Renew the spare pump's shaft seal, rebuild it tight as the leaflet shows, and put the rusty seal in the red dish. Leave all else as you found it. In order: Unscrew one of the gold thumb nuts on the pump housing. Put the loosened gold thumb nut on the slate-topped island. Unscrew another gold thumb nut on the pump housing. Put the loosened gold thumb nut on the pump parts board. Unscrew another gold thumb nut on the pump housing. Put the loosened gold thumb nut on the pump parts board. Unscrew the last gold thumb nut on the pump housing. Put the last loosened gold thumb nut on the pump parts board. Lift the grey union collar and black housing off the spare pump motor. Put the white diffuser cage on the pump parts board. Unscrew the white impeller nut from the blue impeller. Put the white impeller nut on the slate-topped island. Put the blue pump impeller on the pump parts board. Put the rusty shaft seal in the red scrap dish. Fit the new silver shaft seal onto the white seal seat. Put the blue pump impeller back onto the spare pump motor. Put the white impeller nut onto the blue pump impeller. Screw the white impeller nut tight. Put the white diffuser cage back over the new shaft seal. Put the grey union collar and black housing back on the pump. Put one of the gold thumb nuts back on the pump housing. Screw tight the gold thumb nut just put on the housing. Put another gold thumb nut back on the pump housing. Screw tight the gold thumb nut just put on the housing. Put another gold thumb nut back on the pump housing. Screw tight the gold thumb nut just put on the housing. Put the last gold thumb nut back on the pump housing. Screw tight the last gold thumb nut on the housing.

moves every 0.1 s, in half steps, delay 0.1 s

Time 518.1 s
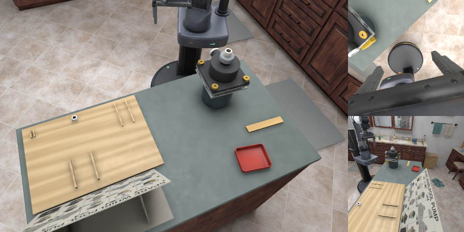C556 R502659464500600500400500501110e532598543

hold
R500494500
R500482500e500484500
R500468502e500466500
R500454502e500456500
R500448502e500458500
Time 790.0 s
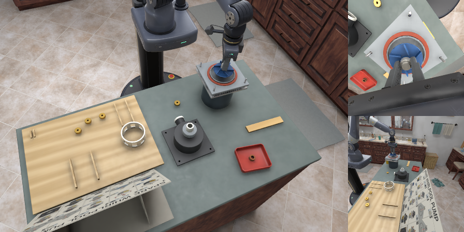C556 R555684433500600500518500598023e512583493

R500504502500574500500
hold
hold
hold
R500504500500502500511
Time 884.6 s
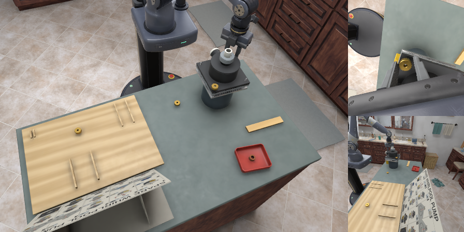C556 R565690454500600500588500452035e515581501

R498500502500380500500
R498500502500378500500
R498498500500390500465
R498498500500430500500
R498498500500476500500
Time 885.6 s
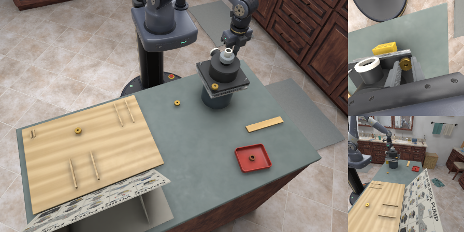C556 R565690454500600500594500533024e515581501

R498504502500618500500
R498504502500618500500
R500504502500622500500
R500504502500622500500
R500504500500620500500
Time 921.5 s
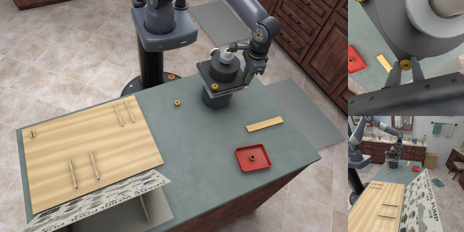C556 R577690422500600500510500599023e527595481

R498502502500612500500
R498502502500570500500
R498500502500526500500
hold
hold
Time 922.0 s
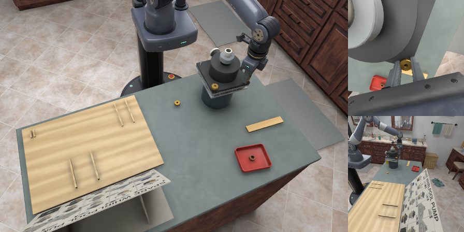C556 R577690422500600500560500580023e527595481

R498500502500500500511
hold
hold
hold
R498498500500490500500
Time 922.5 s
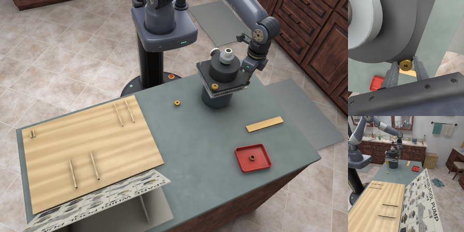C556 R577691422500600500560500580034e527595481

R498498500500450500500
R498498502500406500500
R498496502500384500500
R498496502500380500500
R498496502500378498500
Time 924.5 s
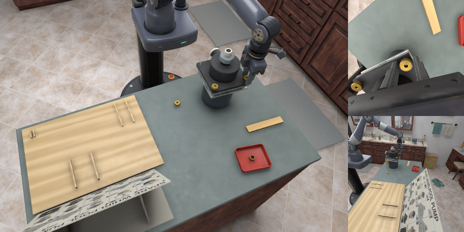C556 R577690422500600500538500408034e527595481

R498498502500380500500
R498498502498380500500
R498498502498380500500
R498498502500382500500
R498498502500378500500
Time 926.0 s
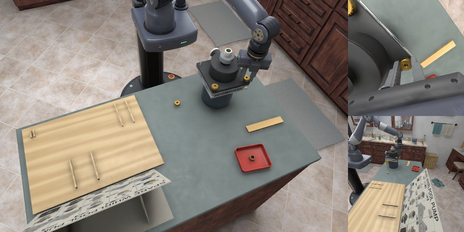C556 R577690422500600500595500468025e527595481

R500504502500620500500
R500504502500620500500
R500504502498620500500
R500502502498620500500
R500502502500620498500
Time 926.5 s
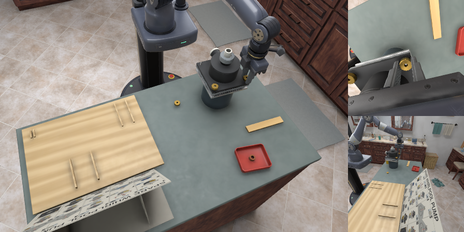C556 R577690422500600500524500403025e527595481

R500502500500622498500
R500502500500622500500
R500502500500622500500
R500502500498620500500
R500502500498620500500
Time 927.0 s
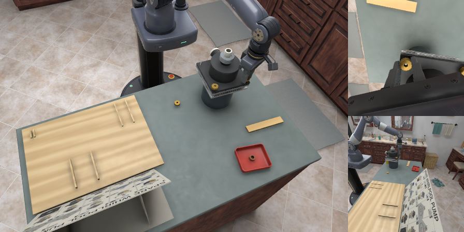C556 R577690423500600500423500437025e527595481

R500502500498622500500
R500502500498620500500
R500502500498622500500
R500502500498620500500
R498502500500620500500
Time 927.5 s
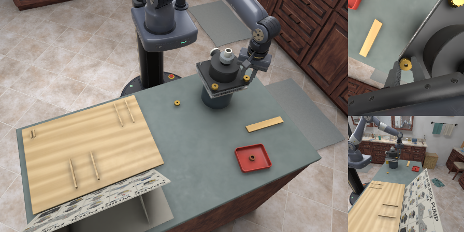C556 R577690423500600500415500553025e527595481

R498502500500618498500
R498502500498622500500
R498502500498620500500
R498502500498618500500
R498502502498620498500
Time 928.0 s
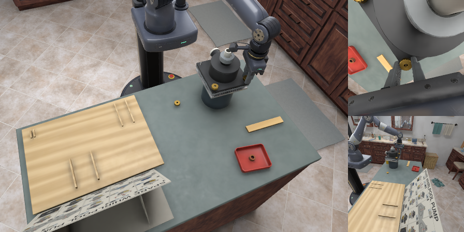C556 R577691422500600500510500599025e527595481

R498502502498612500500
R498502502500570500500
R498502502500526500500
hold
hold
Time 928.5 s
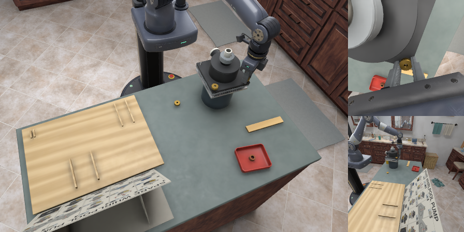C556 R577691422500600500560500580025e527595481

R498502502500500500510
hold
hold
hold
R498496502500490500500
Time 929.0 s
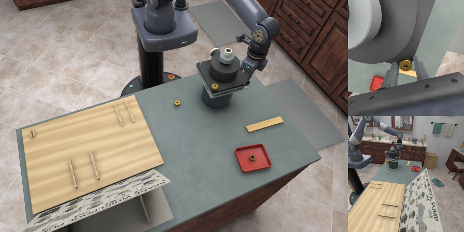C556 R577691422500600500560500580035e527595481

R498496502500450500500
R498496502500406500500
R498496502500382500500
R498496500500380500500
R498498500500382500500
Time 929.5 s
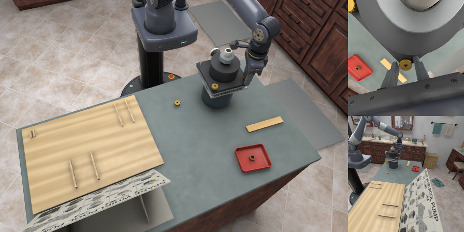C556 R577690422500600500484500599035e527595481

R498500502500380500500
R498498502500382500500
R498498502500378500500
R498498502500380500500
R498498502502380500500
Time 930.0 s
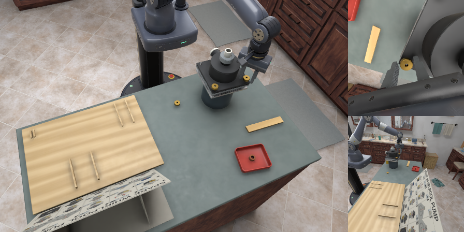C556 R577691422500600499408500538035e527595481

R498498502502380500500
R498500502500380500500
R498498502500380500500
R498498502500382500500
R498498502500380500500
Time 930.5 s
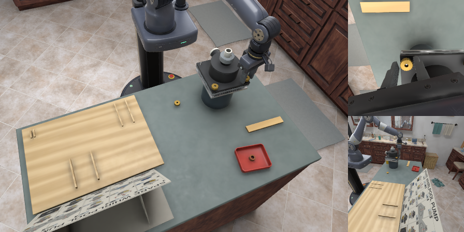C556 R577690422500600500433500426035e527595481

R496498501500380500500
R498498502500378500500
R498498500500378500500
R498498500500382500500
R498498502500380500500
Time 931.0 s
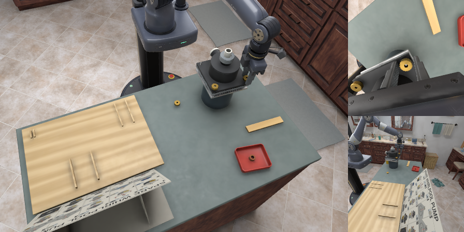C556 R577690422500600500539500408035e527595481

R498500502500382500500
R498498502500380500500
R498498502500380500500
R498498502500378500500
R498498502500378500500
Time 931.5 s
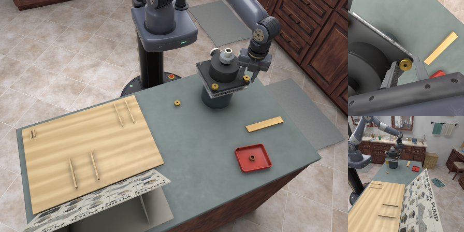C556 R577690422500600500600500494035e527595481

R498498502500388500465
R498498502500428500500
hold
hold
R500500502498508498500
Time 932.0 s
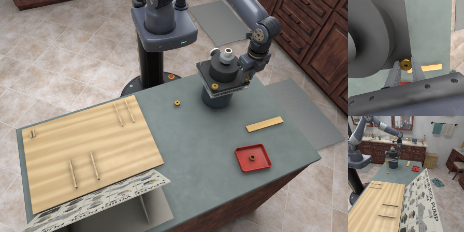C556 R577690422499600500589500547024e527595481

R500500502498550498500
R500502502500596498500
R500502502500618498500
R500504502500622498500
R500504502500622500500
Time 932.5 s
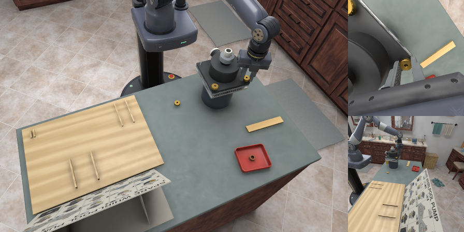C556 R577690422500600500595500469024e527595481

R500504502500622498500
R500504502500624498500
R500504502500622500500
R500504502500620500500
R500504502500622498500
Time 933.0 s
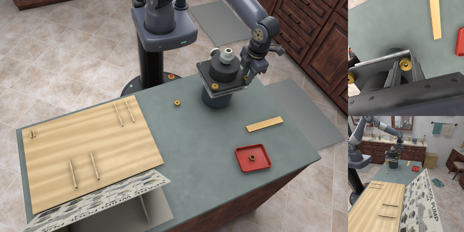C556 R577690422500600500523500403024e527595481

R500504502500620498500
R500504500500622500500
R500504502500620500500
R500504500500624500500
R500504500500624500500
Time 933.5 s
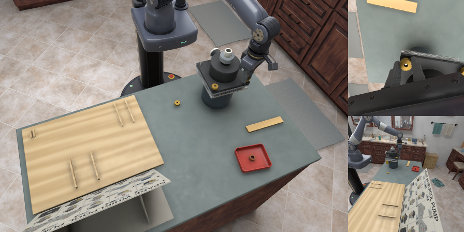C556 R577691422500600500416500446024e527595481

R500504500498622500500
R500504500498622500500
R500504502500622498500
R500502502500622498500
R500502502500620500500
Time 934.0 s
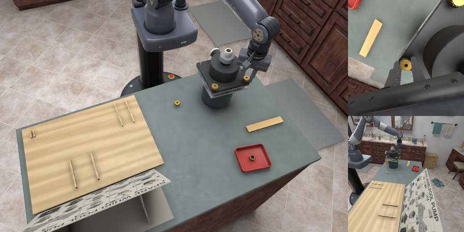C556 R577691422500600500415500552024e527595481

R500502500500622500500
R500502500498620500500
R498502500498622500500
R498502500498624500500
R498502502498622500500
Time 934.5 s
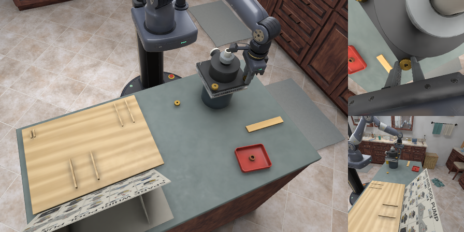C556 R577691422500600500510500599023e527596480

R498502502498612500500
R498502502498572500500
hold
R498502502500506500500
hold
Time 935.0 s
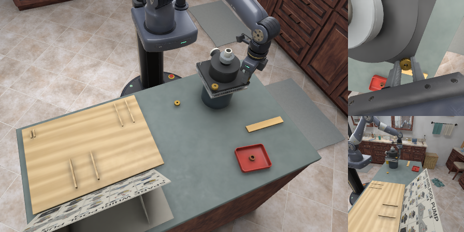C556 R577691422500600500560500580023e527595481

R498502502500500500500
R498502502500500500511
hold
hold
hold
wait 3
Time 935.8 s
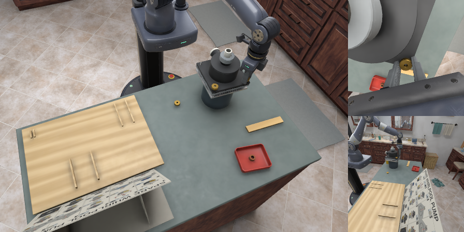C556 R577691422500600500560500580034e527596480

hold
R498498502500492500500
R498498502500452500500
R498496502500408500500
R498496502500388500500
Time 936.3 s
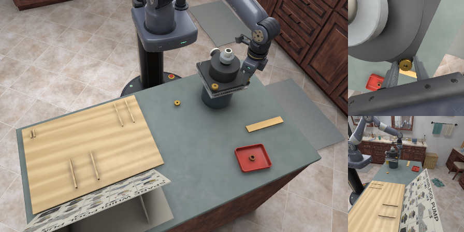C556 R577691422500600500540500592034e527595481

R498496502500382500500
R498496502500384500500
R498498502500384500500
R498498500500384500500
R498498500500384500500
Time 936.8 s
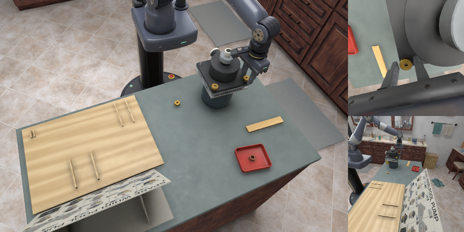C556 R577691423500600500437500577034e527595481

R498498502500384500500
R498500502500386500500
R498498502502384500500
R496498501502384500500
R498498502500382500500
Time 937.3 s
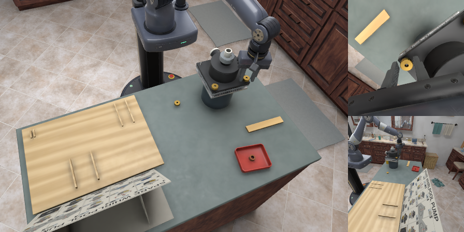C556 R577691422500600500400500491034e527595481

R498498502500384500500
R498498502500384500500
R498500502500382500500
R498500502500382500500
R498498502500390500466
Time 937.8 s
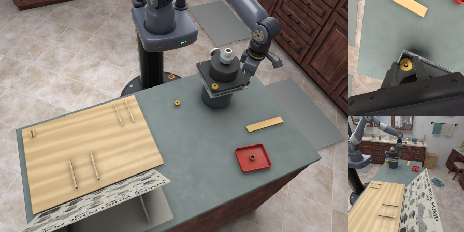C556 R577691422500600500462500408034e527595481

R498498500500432500500
hold
hold
R498498502498508500500
R498500502498544500500
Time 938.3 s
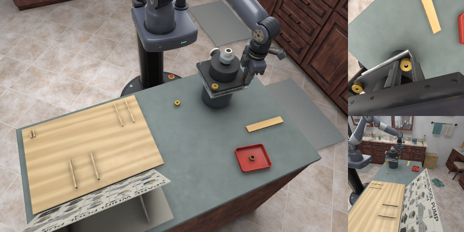C556 R577691422500600500512500401023e527595481

R498500502500584500500
R498502502500604500500
R498502502500610500500
R498502502500608500500
R498502502500606500500
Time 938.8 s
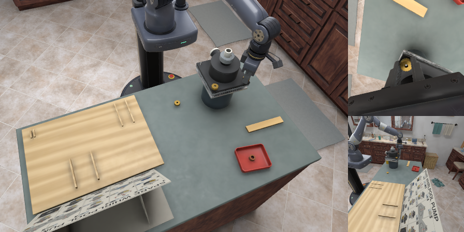C556 R577691422500600500436500424023e527596480

R498502502498606500500
R497502504498608500500
R497502504500608500500
R499502504500610500500
R499502504500608500500
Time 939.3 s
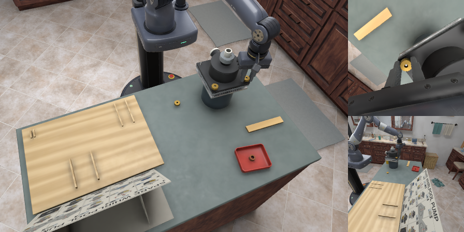C556 R577691422500600500401500512023e527595481

R499502504500610498500
R500502502500608498500
R500502502500600500500
R500502502500566500500
R500502502500528500500
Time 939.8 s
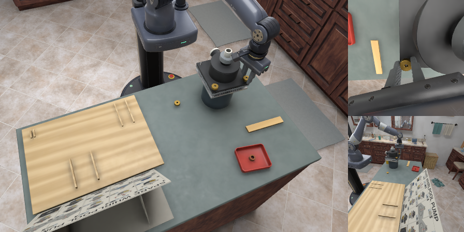C556 R576691422500600500451500587023e527595481

hold
hold
R500502502500532498500
R500502502500562498500
R498502500500574500500
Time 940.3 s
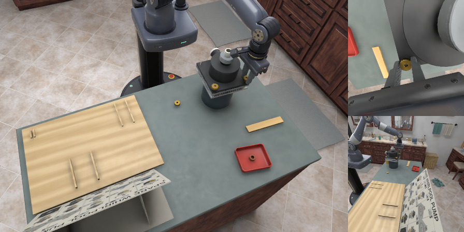C556 R577691423500600500468500595025e527595481

R498502502500568500500
R498500502500542500500
R498500502500516500500
hold
hold
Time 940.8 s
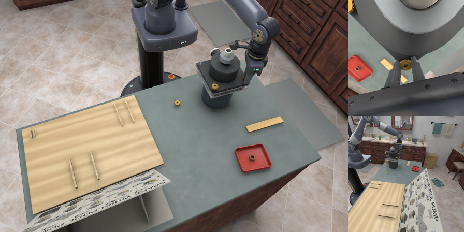C556 R577691422500600500507500600024e527595481

hold
R498498502500500500518
hold
hold
hold
hold
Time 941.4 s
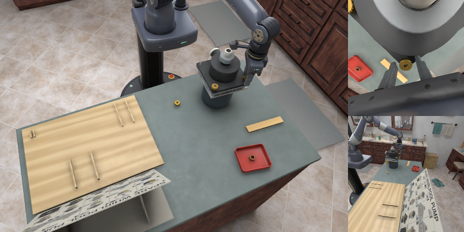C556 R577691422500600500507500600042e527595481

hold
R498476502
R496454497500496500500
R490436476500486500500
R479432449500474500500
R453438424500462500500
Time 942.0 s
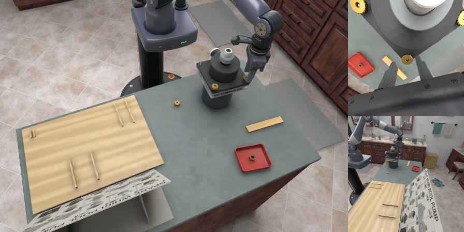C556 R576681419500600500500500600042e525595480

R425454415500452500500
R396472425500444500500
R380484447500438500500
R371500474500430500500
R367518495500422500500
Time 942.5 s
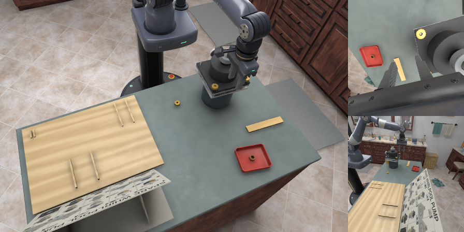C556 R552672400500600500451500587042e512594474

R375540517500420500500
R386560531500420500500
R404580545500422500500
R423594553500426502500
R441606556500432502500
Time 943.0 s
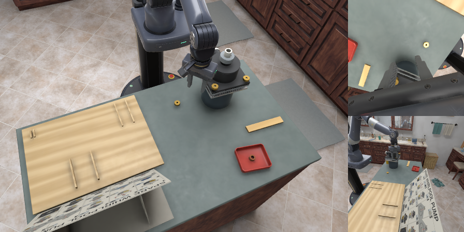C556 R522688406501600500405501533042e501588478

R453612554500442500500
R466610549500452500500
R475602544500460500500
R483578535500472500500
R489552524498482500500
